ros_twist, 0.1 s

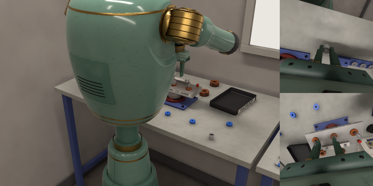R 404 4 176, 1 0 -100, 0 100 0, 37. L 283 200 79, 0 -1 -100, 0 100 -1, 21. Base. Camera -816 -722 798, 70 55 -46, 61 -79 -3

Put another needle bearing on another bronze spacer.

right_twist: {linear: {x: -0.117, y: -0.193, z: -0.069}, angular: {x: 0.00, y: 0.00, z: 0.00}}
right_gripper: {position: 0.037}
left_twist: {linear: {x: 0.150, y: -0.081, z: 0.142}, angular: {x: 0.00, y: 0.00, z: 0.00}}
left_gripper: {position: 0.000}
cmd_vel: {linear: {x: 0.000, y: 0.000}, angular: {z: 0.00}}
